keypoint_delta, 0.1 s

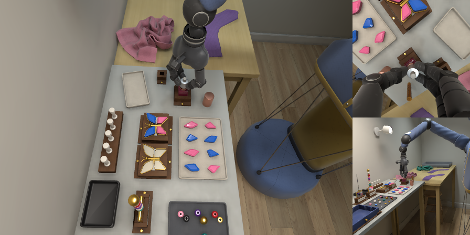R 62 547 448, -3 100 2, -76 -4 65, 14, tips 0 -18 176, 15 16 177, -15 19 178. Camera 637, 5 87 49, 100 -6 0

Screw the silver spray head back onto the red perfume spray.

R497501498487499506521500499t500525488i500483493m500478491
